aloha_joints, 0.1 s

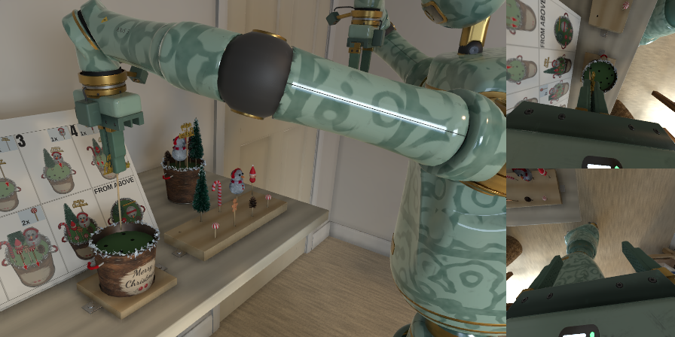R joints 131 56 -70 132 -98 140 -137, 278 -222 1171, 0 0 -100, -17 -99 0, 110. L joints 117 27 -104 53 149 -115 -46, 629 248 1056, -3 -8 -100, -94 33 0, 4. Torso joints 277. Camera 240 799 1289, 25 -91 -34, -96 -29 5
[2.039, 0.472, -1.808, 0.921, 2.594, -2.015, -0.807, 0.03, 2.287, 0.982, -1.215, 2.305, -1.714, 2.452, -2.393, 1.00, 0.277]

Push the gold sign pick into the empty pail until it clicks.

[2.041, 0.484, -1.809, 0.950, 2.589, -2.006, -0.796, 0.00, 2.288, 0.982, -1.214, 2.305, -1.714, 2.452, -2.393, 1.00, 0.277]
